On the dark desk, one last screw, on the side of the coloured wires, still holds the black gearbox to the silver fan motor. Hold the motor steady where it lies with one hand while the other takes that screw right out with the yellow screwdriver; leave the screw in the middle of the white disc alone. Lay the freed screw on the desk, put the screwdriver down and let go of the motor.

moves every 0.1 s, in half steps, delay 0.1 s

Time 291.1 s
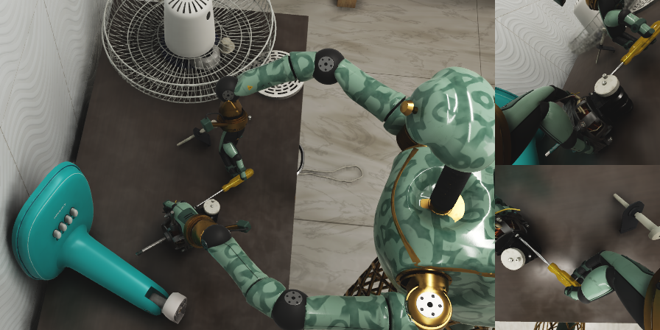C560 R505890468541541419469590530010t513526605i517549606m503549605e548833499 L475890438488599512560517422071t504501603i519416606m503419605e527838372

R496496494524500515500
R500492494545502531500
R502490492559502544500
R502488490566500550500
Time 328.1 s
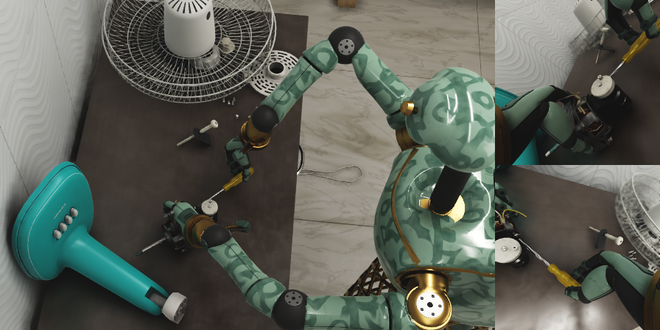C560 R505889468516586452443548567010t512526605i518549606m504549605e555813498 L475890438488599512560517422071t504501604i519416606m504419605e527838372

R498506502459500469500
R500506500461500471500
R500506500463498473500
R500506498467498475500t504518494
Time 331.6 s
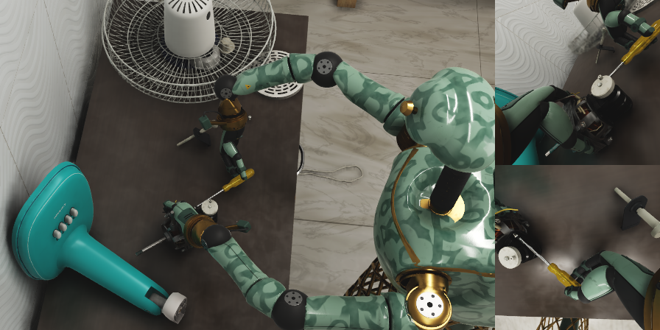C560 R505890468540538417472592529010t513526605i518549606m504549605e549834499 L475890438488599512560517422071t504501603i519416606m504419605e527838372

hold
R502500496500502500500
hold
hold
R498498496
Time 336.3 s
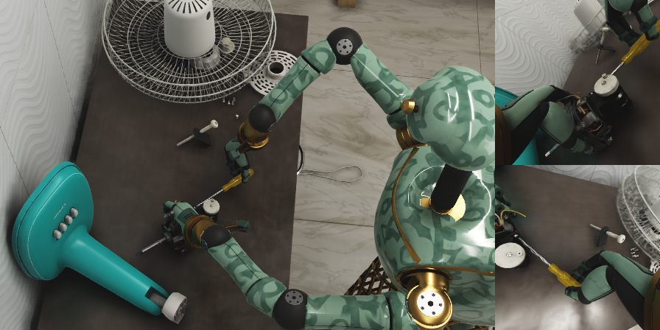C560 R505889467510591459442539572010t513527604i518549606m504550605e554813497 L475890438488599512560517422071t504501604i518416606m503419605e527838372

R506494488562500548500
R502494490537498531500
R500496494514498512500
hold
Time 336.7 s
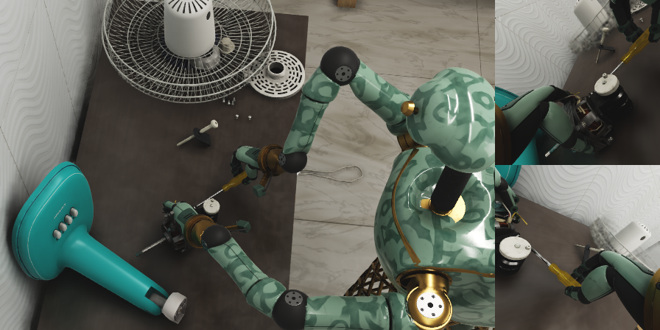C560 R505888467484599494437495577010t513527604i518549606m504550605e550804478 L475890438488599512560517422071t504501604i518416606m503419605e527838372

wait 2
R502500498
R504500500t505517494i499487495m500494497
R508500504498500500500
R510500508496500498500
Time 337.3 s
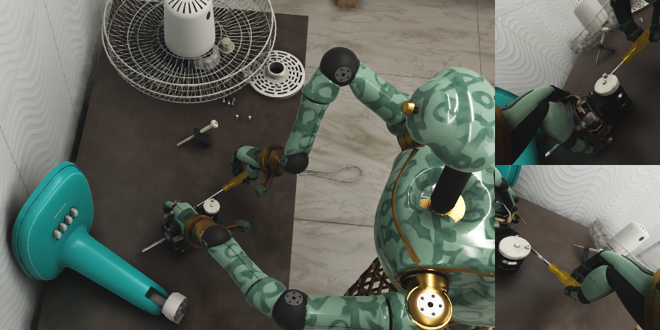C560 R506888467484598494437494577010t514526604i518549606m504549605e550804478 L475890438488599512560517422071t504501604i519416606m503419605e527838372

R511500516490498490500
R511500522483496483500
R513502522477498481500
R517504521475500481500
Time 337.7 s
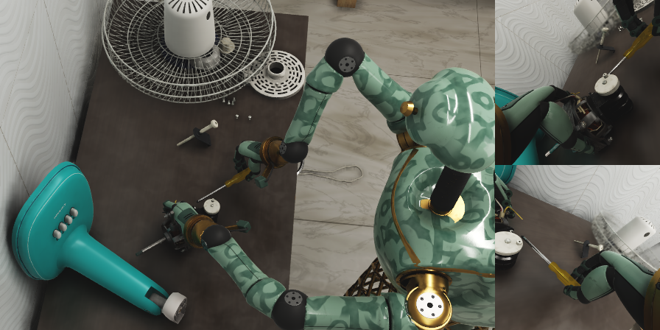C560 R508888470491599486436505577010t515526604i518549606m504548605e553803484 L475890438488599512560517422071t504501604i519416606m503419605e527838372

R517504519473500481500t501518494m501496498
R519506517473502481500
R521506517475502481500
R522506515475502481500
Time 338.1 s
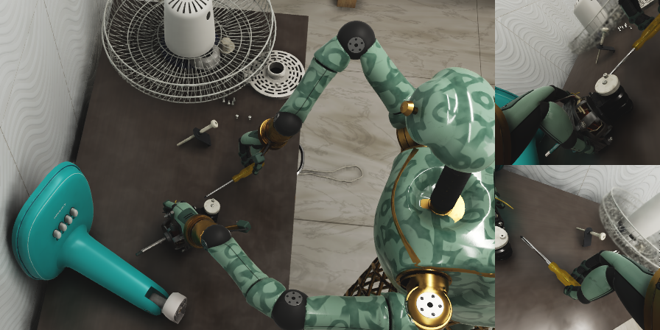C560 R512889474505594466439530573010t515526604i518549606m504549605e559804495 L475890438488599512560517422071t504501604i519416606m503419605e527838372

R522508507475502481500
R520510497473502479500
R519510485473502479500
R517510477475502481500
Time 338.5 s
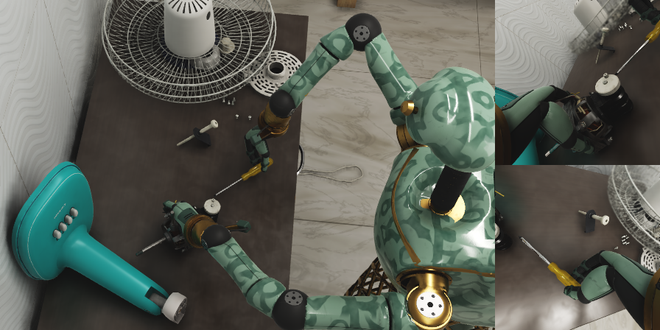C560 R516890475517583447446553566010t514526604i518549606m505549605e563810504 L475890438488599512560517422071t504501604i519416606m503419605e527838372

R515508476478502485500
R513508480482502487500
R508504488488502492500
R502500496496500498500
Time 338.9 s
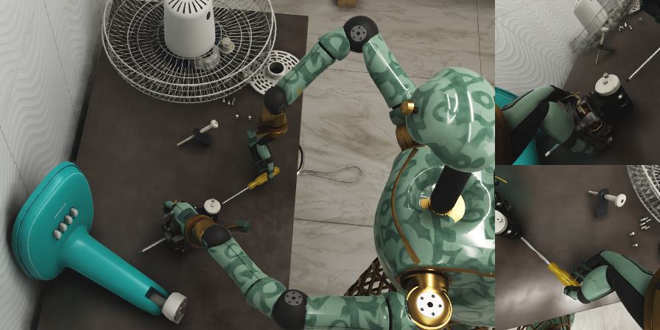C560 R520892470526570434455569556010t514526604i519549606m505549605e563816507 L475890438488599512560517422071t504501604i519416606m503419605e527838372

R502500498
hold
hold
hold
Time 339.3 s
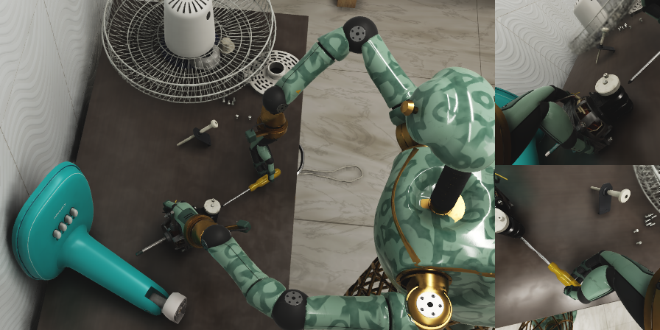C560 R520892470527569432455571555010t514526604i519549606m505549605e563817507 L475890438488599512560517422071t504501604i519416606m503419605e527838372

R496500496
R492498492
R492498492
R494498492
R494496494
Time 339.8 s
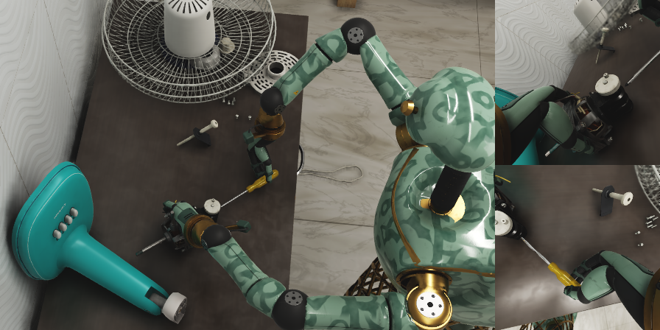C560 R519892469527569433455571555010t514526604i519549606m505549605e562817506 L475890438488599512560517422071t504501604i519416606m503419605e527838372

R496496494
R496496494
R496494494t501517495i498486495m499496499
R496496496
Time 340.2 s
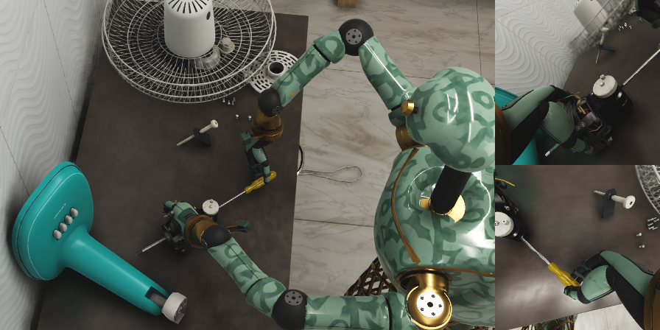C560 R517891468527569433455571555010t514526604i519549606m505549605e561816505 L475890438488599512560517422071t504501603i519416606m503419605e527838372

hold
hold
R500500496t503518494i500487495m501495498
hold
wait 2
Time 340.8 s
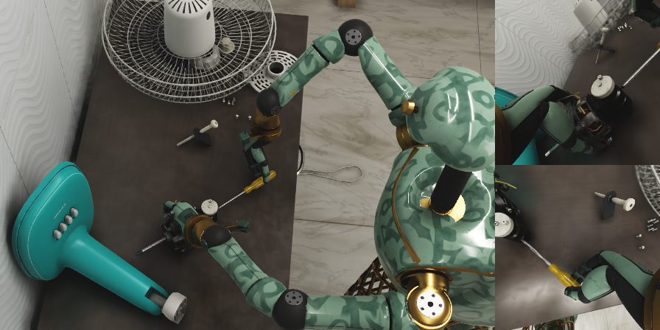C560 R517891467527569433456571555010t513526605i517549606m504549605e560816505 L475890438488599512560517422071t503501603i519416606m503419605e527838372

R502500498
R504500498
R506500500m500496498
R508500504498500500500
R508502512492500494500
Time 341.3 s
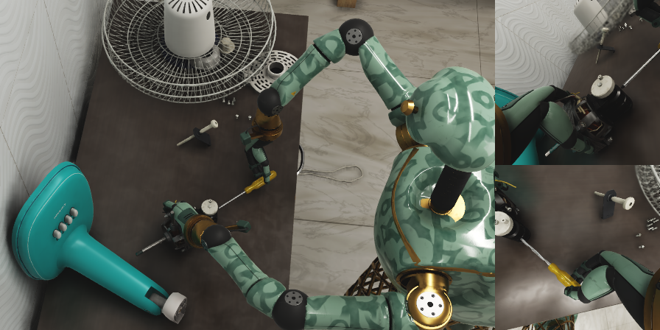C560 R518891468527569432455571555010t513526605i517549606m504549605e561816505 L475890438488599512560517422071t504501603i519416606m504419605e527838372

R503504520484500489500
R491504528476500485500
R481502529473498483500
R469500517473494483500
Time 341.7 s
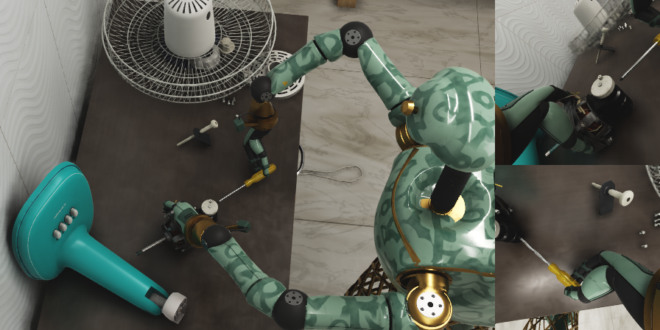C560 R517891473532556424463582544010t513526605i517549606m504549605e562822509 L475890438488599512560517422071t504501603i519416606m504419605e527838372

R462500499476494487500
R463500483482496491500
R467500477488498494500
R477498479496498496500e473526471
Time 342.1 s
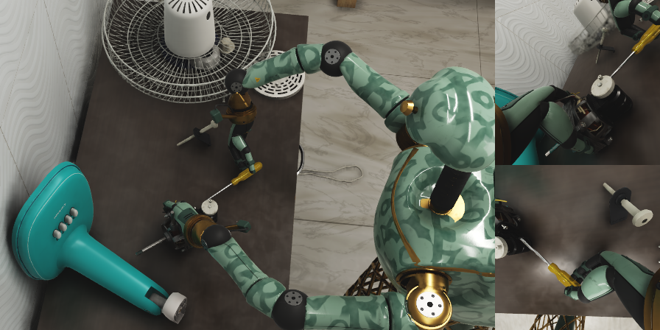C560 R509890472540539417469591528010t513526605i517549606m504549605e553831503 L475890438488599512560517422071t504501603i519416606m504419605e527838372

R487498484e483520483
R494500490500500500500
R500500496
hold
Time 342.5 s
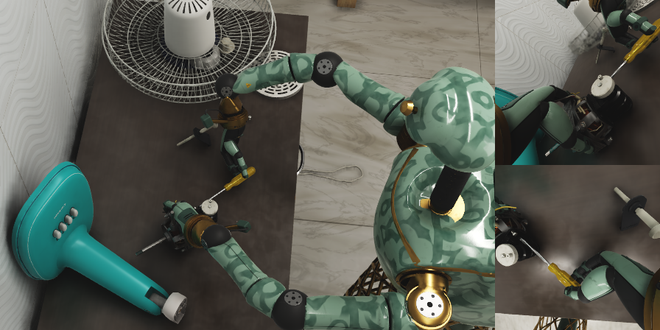C560 R506890469542537417470592527010t513526605i517549606m504549605e549835499 L475890438488599512560517422071t504501603i519416606m504419605e527838372

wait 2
R502498498500500502500
hold
R500498496
R500496496498502502500
